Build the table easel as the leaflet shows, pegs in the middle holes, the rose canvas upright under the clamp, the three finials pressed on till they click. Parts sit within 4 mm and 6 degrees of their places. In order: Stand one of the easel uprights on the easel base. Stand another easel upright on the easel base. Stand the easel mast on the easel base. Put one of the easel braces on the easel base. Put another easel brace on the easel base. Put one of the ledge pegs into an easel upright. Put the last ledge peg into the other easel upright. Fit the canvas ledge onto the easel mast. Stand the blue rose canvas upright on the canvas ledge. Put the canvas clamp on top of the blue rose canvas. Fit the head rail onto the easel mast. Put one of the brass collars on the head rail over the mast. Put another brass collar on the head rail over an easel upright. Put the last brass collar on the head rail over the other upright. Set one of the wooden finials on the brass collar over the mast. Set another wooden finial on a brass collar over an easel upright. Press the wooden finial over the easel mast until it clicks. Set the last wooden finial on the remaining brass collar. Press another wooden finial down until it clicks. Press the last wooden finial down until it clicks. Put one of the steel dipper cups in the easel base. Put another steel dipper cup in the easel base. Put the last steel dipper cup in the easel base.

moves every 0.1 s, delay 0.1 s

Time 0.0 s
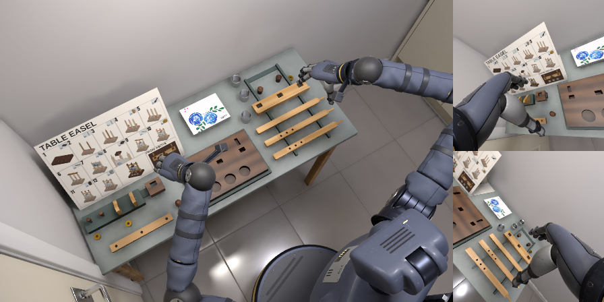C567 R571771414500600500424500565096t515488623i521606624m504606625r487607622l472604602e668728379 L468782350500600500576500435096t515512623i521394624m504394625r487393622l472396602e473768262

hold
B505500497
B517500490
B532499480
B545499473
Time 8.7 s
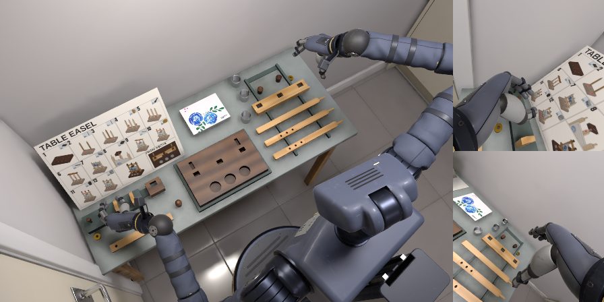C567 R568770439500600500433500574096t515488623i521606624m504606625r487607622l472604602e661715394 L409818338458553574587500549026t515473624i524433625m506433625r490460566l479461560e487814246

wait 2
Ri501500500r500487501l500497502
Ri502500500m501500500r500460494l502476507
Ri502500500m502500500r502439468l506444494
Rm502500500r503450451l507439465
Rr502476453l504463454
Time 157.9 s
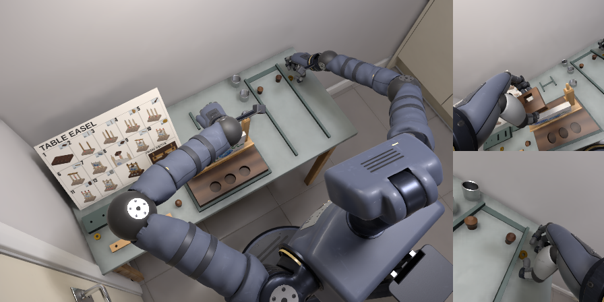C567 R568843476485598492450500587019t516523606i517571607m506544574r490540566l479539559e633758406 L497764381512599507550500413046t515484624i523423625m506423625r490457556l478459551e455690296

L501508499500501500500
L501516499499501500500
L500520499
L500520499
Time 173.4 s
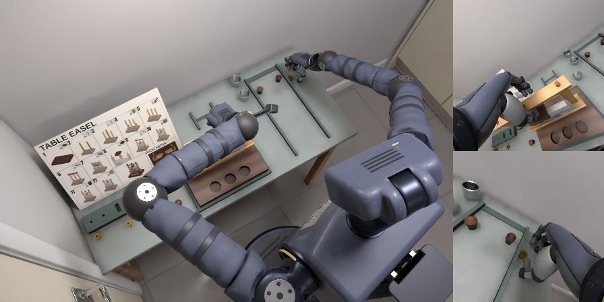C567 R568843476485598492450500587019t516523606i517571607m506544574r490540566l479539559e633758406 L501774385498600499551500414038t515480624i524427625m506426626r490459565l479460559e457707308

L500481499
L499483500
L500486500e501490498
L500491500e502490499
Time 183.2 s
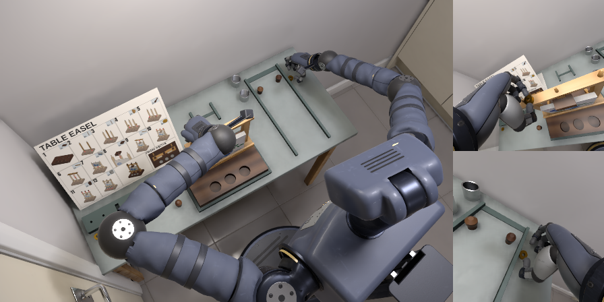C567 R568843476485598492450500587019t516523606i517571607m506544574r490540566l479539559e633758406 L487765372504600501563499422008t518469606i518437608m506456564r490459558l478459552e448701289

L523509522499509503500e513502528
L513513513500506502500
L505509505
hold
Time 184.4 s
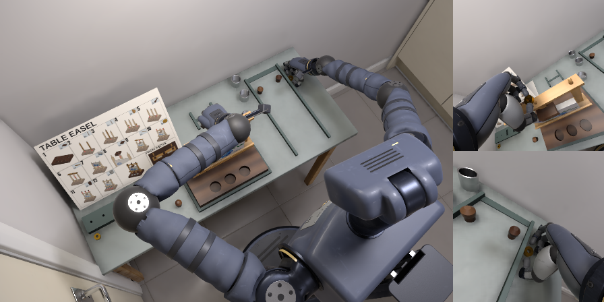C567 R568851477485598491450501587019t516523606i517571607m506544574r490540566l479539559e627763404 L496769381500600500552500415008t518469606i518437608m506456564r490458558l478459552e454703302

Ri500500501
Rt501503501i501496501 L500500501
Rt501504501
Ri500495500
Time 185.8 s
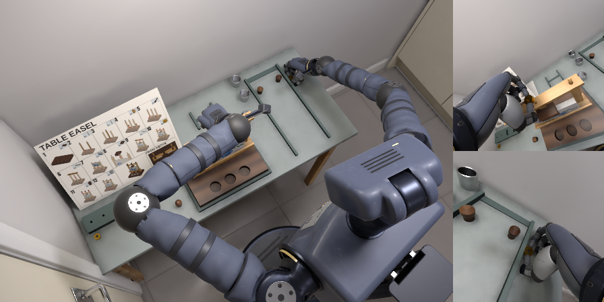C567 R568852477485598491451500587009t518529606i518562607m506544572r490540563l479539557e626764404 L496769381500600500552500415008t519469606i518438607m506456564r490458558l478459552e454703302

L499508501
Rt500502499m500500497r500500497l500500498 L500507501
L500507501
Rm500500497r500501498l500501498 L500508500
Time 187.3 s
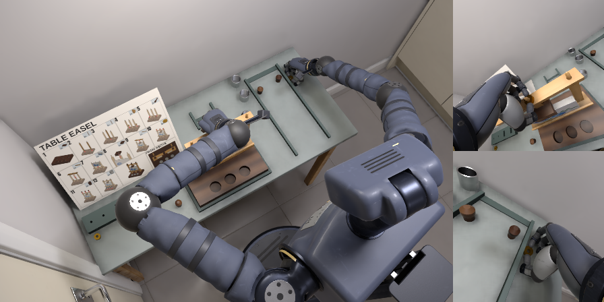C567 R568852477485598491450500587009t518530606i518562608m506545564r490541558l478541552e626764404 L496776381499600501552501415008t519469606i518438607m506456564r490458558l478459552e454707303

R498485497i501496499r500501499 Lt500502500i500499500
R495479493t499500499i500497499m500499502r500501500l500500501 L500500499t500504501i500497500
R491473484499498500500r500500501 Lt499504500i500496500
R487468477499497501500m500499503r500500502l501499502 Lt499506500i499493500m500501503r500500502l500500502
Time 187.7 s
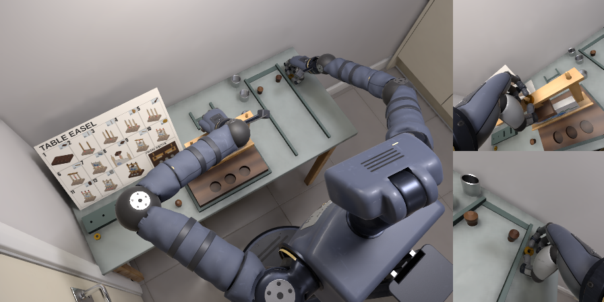C567 R567846475485598491450500587008t518530606i518562608m506545565r490542557l478541552e631760405 L496776382499600501552501415011t519471606i518436607m506456564r490458558l478459552e454707303

R484466472499497501500 Lt498506500i499495500m500501506r500500503
R483465469498496501500r500500501 L500498500t499503500m500500506r500500504l501502505
R482465468498496501500t501502499i501496498 L500490500t499500500m500500506r500500504
R481465467499496500500t501503499i501495498m500501499r500500499l500501499 L499480499m500500504r500500502l500500503e500487496
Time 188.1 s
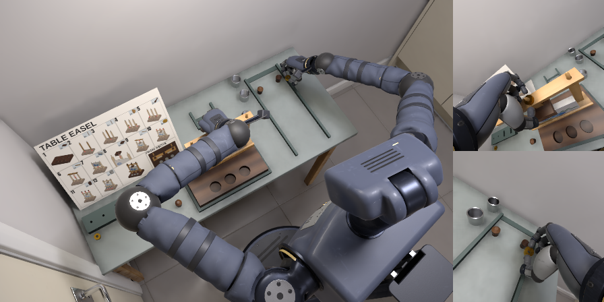C567 R561834465484598489447501585008t517529606i518562608m506544567r490542559l479540554e641752405 L496776381499600501552501415019t517478607i517430607m506457568r490458560l478459554e454707303

R481466466499496500500t500503499m500501498 L494477496500499500500m500500503r500500502l500500502e499484492
R481466467499496500500r500501498 L487479492500497501500r500500502l500500502
R481466467499496500500l500500499 L474489485499495501500m500500501
R480466467499496500500m500500499e502490503 L462500478498492502500r500501501
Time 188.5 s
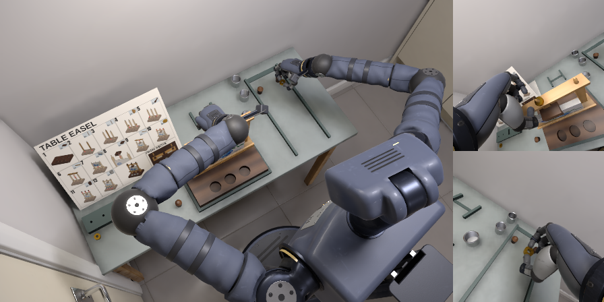C567 R552817449485598487441501581008t518530606i518562608m506545566r490542559l478541553e646747405 L493767380499600501554501416019t517477606i517430607m506456574r490458564l478461558e453701300

R479466466500497500500e498492504 L456510474497490502500r500501501
R479466466500497500500 L456514474497489502500
R480467467500497500500 L457518474497489502500r500501501e490506473
R480468467500497499500 L458521475497489503500
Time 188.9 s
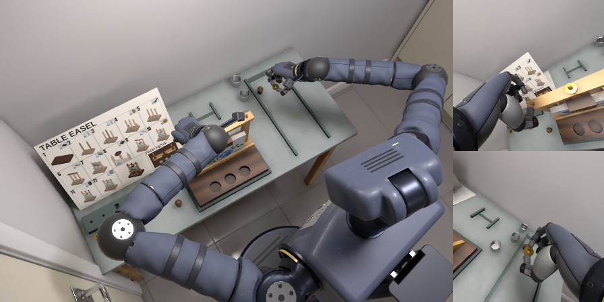C567 R543801434485598487438501578008t518530606i518562608m506545565r490542558l478541552e645744407 L475770369496600497566500425019t517477606i517430607m506457574r490459565l478461559e447703287

R479467467500497499500 L459523476496488503500
R479467467500497500500 L460526476495488502500
R478468467500497500500 L461528476495488503500e496510487
R478469466500498499500 L462529477496488503500e497510490
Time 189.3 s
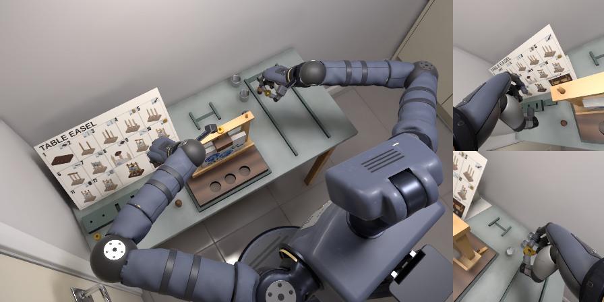C567 R536789421486598487435501576008t518530606i518562608m506545565r490542558l478541552e639745409 L458779359494599491577499436019t517477606i517430607m506457574r490460566l478461559e444708277

R478470466500498499500 L464530478496488503500e497512491
R477471466500498500500e463498510 L465531478495487503500
R477475467500498500500e460498508 L465532477494487503500
R479480469 L465533477494488503500
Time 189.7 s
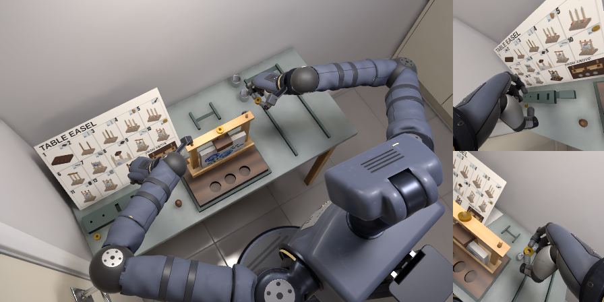C567 R526775406487598487432501574008t518530606i518562608m506545565r490542558l478541552e624745414 L442792349493598483587498451019t517477606i517430607m506457574r490460566l478461559e443713274

R484492476 L466535478494488502500
R490501485 L466534478494488502500
R495503493501499500500 L467534478494489503500
L467534478494490503500e502517508
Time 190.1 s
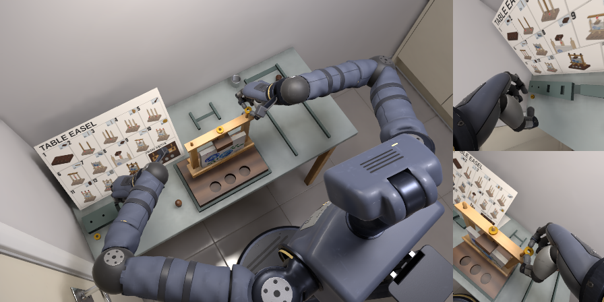C567 R517769394487598487432501573008t518530606i518562608m506545565r490542558l478541552e611747415 L424809337494596471596497471019t517477606i517430607m506457574r490460566l478461559e443721274

R500500500500500500500 L467533478494490503500e503517510
L466532477494490502500e504520510
L465533476494491502500e505527508
L465532476494492502500e507532506
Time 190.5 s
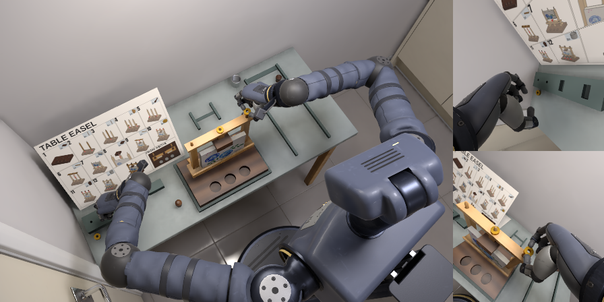C567 R517769394488598488431500573008t518530606i518562608m506545565r490542558l478541552e610747415 L409824327497592461599498487019t517477606i517430607m506457574r490460566l478461559e444729278

L468530477494493502500
L471527480495495502500
R501500500 L479523486497497501500
L488518492499499501500
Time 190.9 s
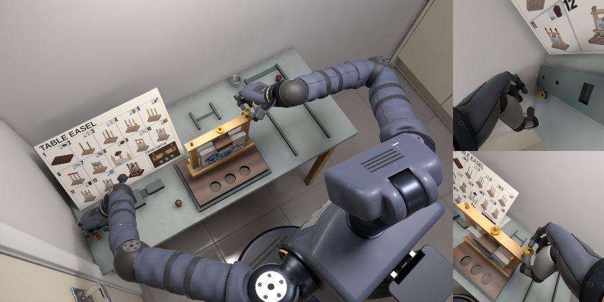C567 R517769393488598488431500573008t518530606i518562608m506545565r490542558l478541552e610747415 L396836317499589454600500497019t517477606i517430607m506457574r490460566l478461559e448743282

L495510497
L498502500500500501500
hold
hold
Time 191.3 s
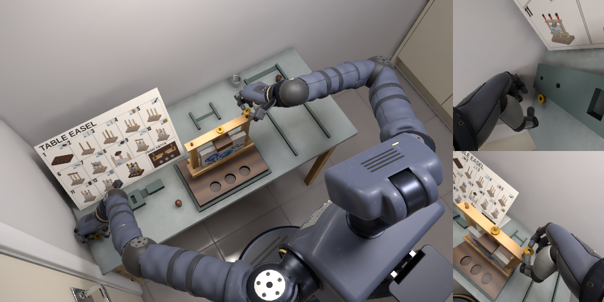C567 R517769393488598488431500573008t518530606i518562608m506545565r490542558l478541552e610747415 L391842314499588452600501499019t517477606i517430607m506457574r490460566l478461559e450748285

L501510500
L500520500
L501523500
L501519500500500499500
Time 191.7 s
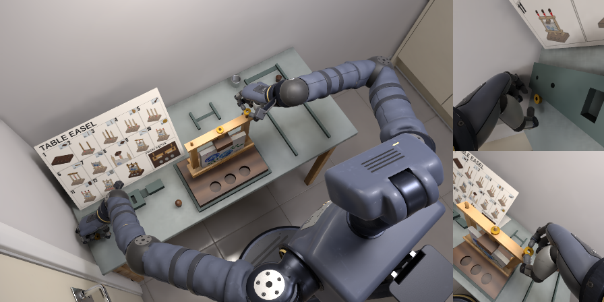C567 R517769393488598488431500573008t518530606i518562608m506545565r490542558l478541552e610747415 L391846314499587452600501500019t517477606i517430607m506457574r490460566l478461559e453752287

L501511500
hold
Lt501495500i500504501
hold
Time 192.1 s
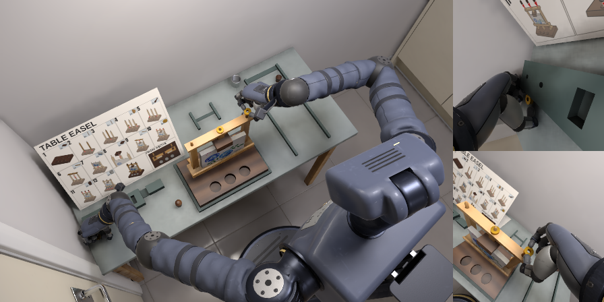C567 R517769393488598488431500573008t518530606i518562608m506545565r490542558l478541552e610747415 L391851314500588452600500500018t517477606i517430607m506457574r490460566l478461559e456756290

hold
Li500505500
Lt500499500
Lt500498500i500505500
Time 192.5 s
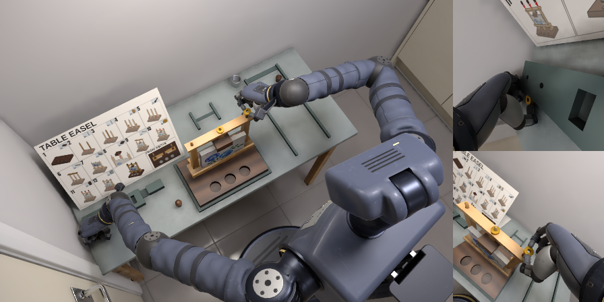C567 R517769393488598488431500573008t518530606i518562608m506545565r490542558l478541552e610747415 L391851314500588452600500500013t517472606i517432607m506457574r490460566l478461559e456756290

L501503500i500504501
Lt500497500i500504501
Lt500502500i500499500
Lt500499499i500501499m500500499r500500499
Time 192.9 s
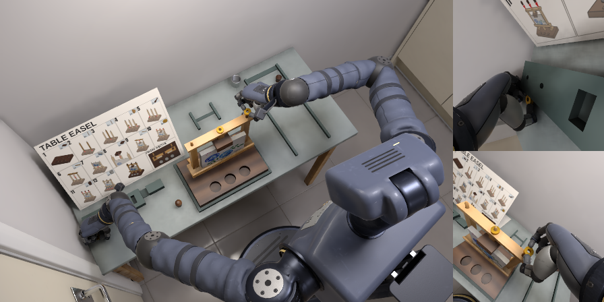C567 R517769393488598488431500573008t518530606i518562608m506545565r490542558l478541552e610747415 L391851314500588452600500500008t517470606i518437607m506457574r490460566l478461559e456757290

L502503500t501498499i501503499m500500497r500500497l501500497
hold
R500502500 Lm500500497r500500497
R500506500500500501500 Lt500498500i500503500m500500497r500500497l501500498
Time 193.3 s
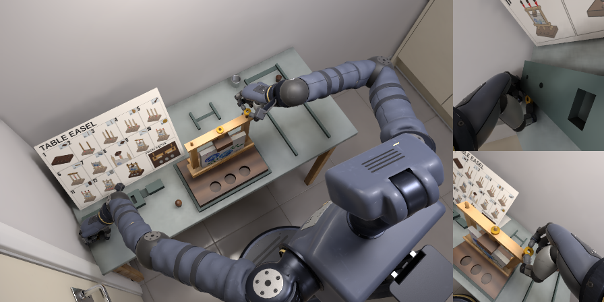C567 R517769393488598488431500573008t518530606i518562608m506545565r490542558l478541552e610747415 L391851314500588452600500500008t517470605i518437606m506457572r490460564l479461558e456757290

R499508500 Li500504500m500500497l500500498
R499508500 Lm500500497r500500497l500500498
R499507500 Lt501497499m500500497l500499498
R500507500
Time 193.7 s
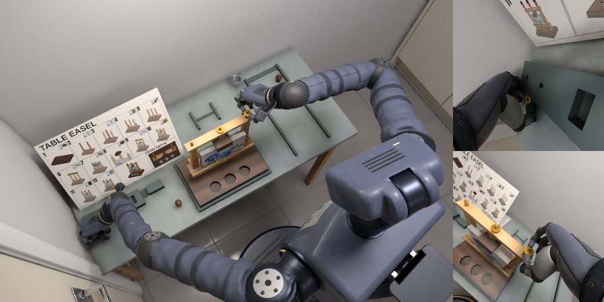C567 R517772393487598488431500573008t518530606i518562608m506545565r490542558l478541552e611748414 L391851314500588452600500500007t517469606i518438607m506456568r490460561l479461555e456756290

R500508500t498502498i501494497 Lm500499498r500499498l500499498
R500509500
R500508500
Li501504499m500500499r500498499
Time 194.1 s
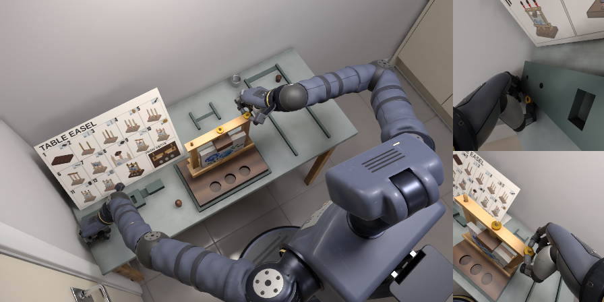C567 R517775393487598488431500573008t517530606i518562608m506545565r490542558l478541552e612750414 L391851314500588452600500500007t517469606i518438607m506456565r490459558l478459552e456756290

hold
hold
hold
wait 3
Rt500501500i501497499 L501498500
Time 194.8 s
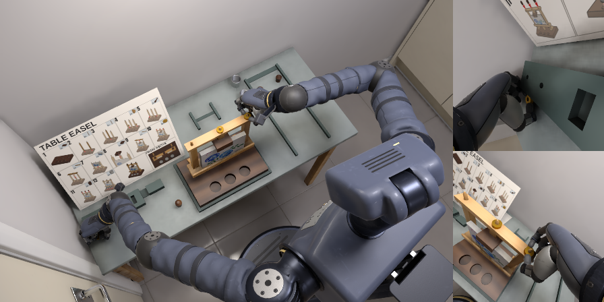C567 R517776393487598488431500573008t517531606i518562608m506545565r490542558l478541552e612750413 L391851314500588452600500500007t517469606i518438607m506456564r490458557l478459552e456756290

Rt500499500i500499500 L501493500
Rt500498500i500502500 L501484500500501500500t500498499
Rt499497501i499503500 L503475501t500499499i500503499m500500501r500500501l500500501e483473486
Rt499496501i499504500 L508465503502503499500m500500502r500501502l501500502e479463479
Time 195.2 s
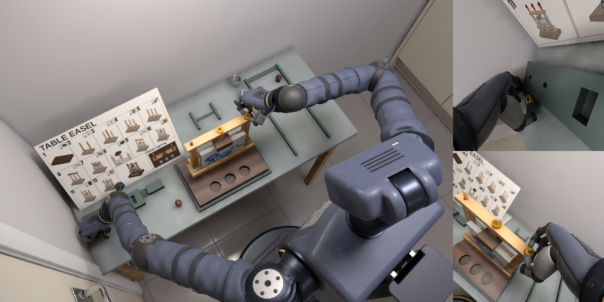C567 R517776393487598488431500573009t517529606i518563608m506545565r490542558l478541552e612750413 L392848314500588452600500499007t518469606i518438607m506456564r490458557l478459552e453753287

R500500500t499493501i499508500m500499502r500500502l500500502 L515459505504505497500m500500503e479459471
Rt500492501i499508500m500499505l500500503 L522457508506508496500
R500499500t500494500i500504500m500499507r500497504l500499503 L528459512506510496500
R500490500t500500499m500500506r500498504l500500503 L531460515505512496500t500498499i501504498
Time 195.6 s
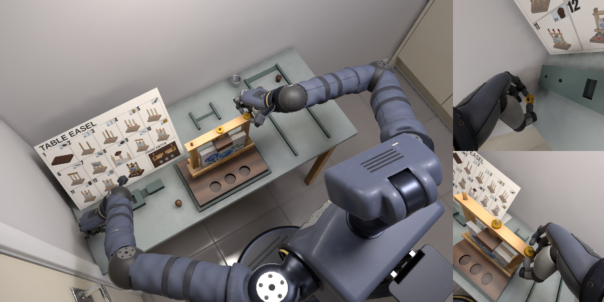C567 R517776393487598488431500573019t516523607i517570608m506544567r490542559l478541554e612750413 L398831317498590457600497491007t518469606i518438608m506456567r490458559l479459554e444736275

R501481501m500500504r500500503 L533462518505514497500m500500499r500500499
R502481505r500501503l501500502 L534465520504516497500m500500498r500499499l500500499e497477484
R504489511t500501500m500500501r500500502 L535467521503517498500r500499498e498478490
R509506523501500499500m500500501r500500502e519496500 L536468522502517499500m500500498
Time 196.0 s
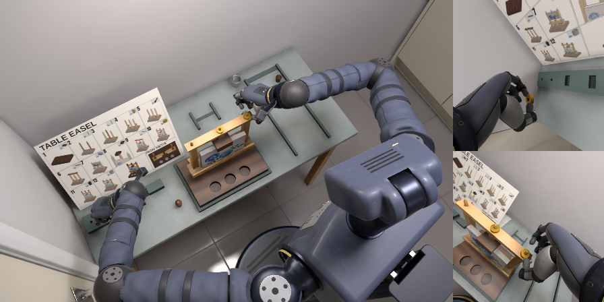C567 R517771394487598488431500573020t517522606i517571608m506543573r490541563l478541557e611748414 L410816324495593464596495473007t518469606i518438607m506456567r490458559l479459554e442725265

R512522532502501499500r500499501l500499501e528498497 L536468523501517499500
R514530536502502499500r500499501 L535469525501518500500
R514534535503502499500 L536471525500518501500
R513535535503502499500l501500501 L535471525500517501500
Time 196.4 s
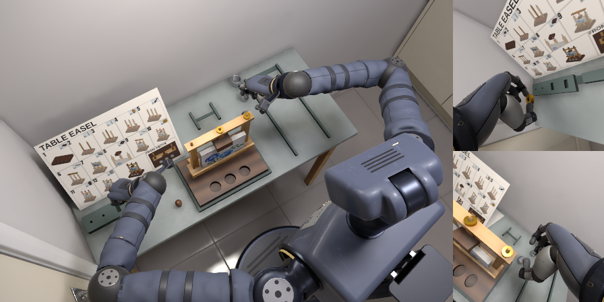C567 R522778407488599490432499573019t517523606i517571608m506543574r490540565l478539559e622747414 L427801335485594470583496445007t518469606i518438607m506456565r490458558l479459553e442717264

R512536535503502499500 L535471525500517502500t499499499i500503499m500500501
R512536535503503500500 L535471526499517503500r500500501
R512535535502504500500 L536472526498517503500m500500502r500501502l500500501e504484522
R511535535502504499500 L536472526498517503500m500500502e505482523
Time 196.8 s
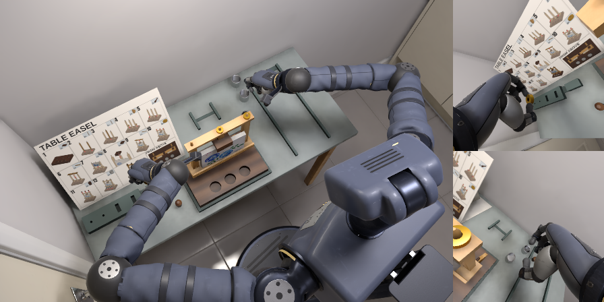C567 R527793423489599494435497576019t517523606i517571608m506543574r490540566l479539559e630749411 L442788346474593475566498425007t517469606i518438607m506456565r490458558l479459553e442712270

R510536536503504498500 L536473526499516504500l500500501e507483525
R509536535502505498500 L536474526499515504500e508483526
R508535535502506498500 L537475526498515504500e511484530
R507535535502506497500 L536478524498514504500e512485529
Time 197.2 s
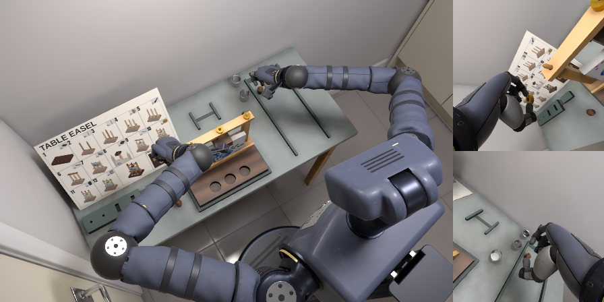C567 R532809439492600498440497580019t517523606i517571608m506543574r490540566l479539559e631753409 L458775358463591481546500411007t517469606i518438607m506456567r490459560l478459554e445704281

R507536535502506497500 L533482522499512504500e512489527
R505534532501506497500 L525492517499508503500e510495523
R503531528500506496500 L516500511500505502500e507498516
R501525520501504497500 L507502505
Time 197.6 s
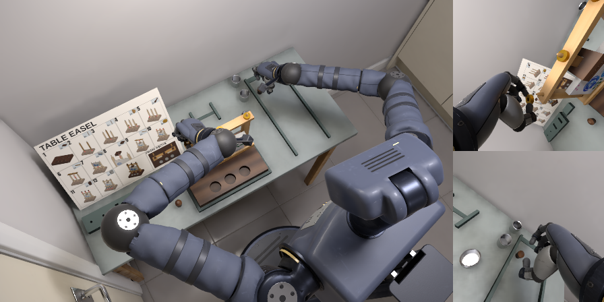C567 R536825454496600500447498585019t517523606i517571608m506543574r490540566l479539559e625757408 L472768368454588486529500404007t517469606i518438607m506456567r490459560l478459554e450699293

R500519511501502498500 L502501501500501500500
R501510504
hold
R500499500
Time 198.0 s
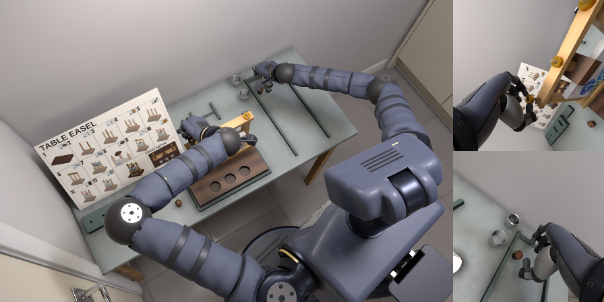C567 R536834460500600500450500587019t517523606i517571608m506543574r490540566l479539559e619761408 L474769369453587487527500404007t517469606i518438607m506456567r490459560l478459554e451699295

hold
hold
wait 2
R499499499
hold
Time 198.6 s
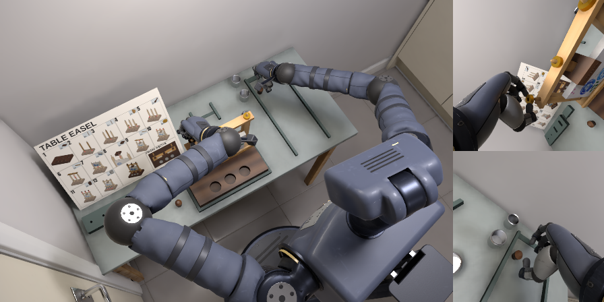C567 R536834460500600500450500587019t517523606i517571608m506543574r490540566l479539559e619761408 L474769369453587487527500404007t517469606i518438607m506456567r490459560l478459554e451699295

R499500500
hold
hold
Rt500500501i500501502m500500501
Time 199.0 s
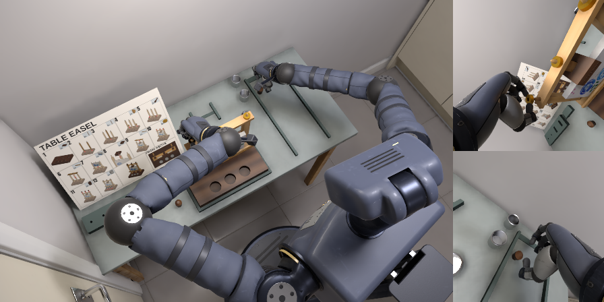C567 R536834460500600500450500587019t517523606i517571608m506543574r490540566l479539559e619761408 L474769369453587487527500404007t517469606i518438607m506456567r490459560l478459554e451699295

Rt501495508i500508510m500501511
Rt502482517i501521517m499513534
Rt499472516i502526514m499544547
Rt500472508i506524505m501558537
Rt498482500i505510500m501548516
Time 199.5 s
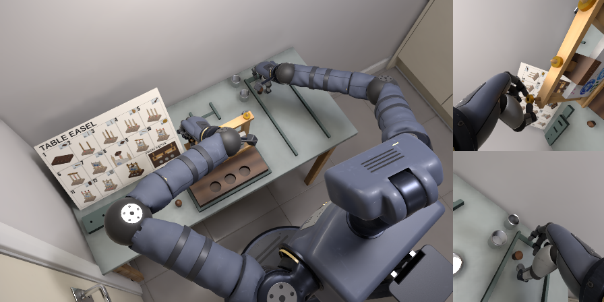C567 R536834460500600500450500587054t518506623i518593625m505557610r490540566l479539559e619761408 L474769369453587487527500404007t517469606i518438607m506456567r490459560l478459554e451699295

Rt498492498i504505498m501525501
Rt498497499i502502499m500509499
hold
hold
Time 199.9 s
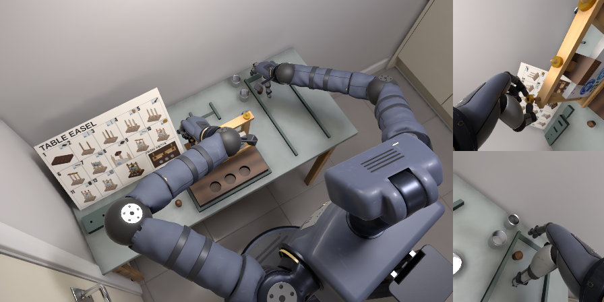C567 R536834460500600500450500587096t515488623i523604624m506605625r490540566l479539559e619761408 L474769369453587487527500404007t517469606i518438607m506456567r490459560l478459554e451699295

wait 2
L499502500500499499500
L497504500500499498500
L498506500
L499507500500500499500
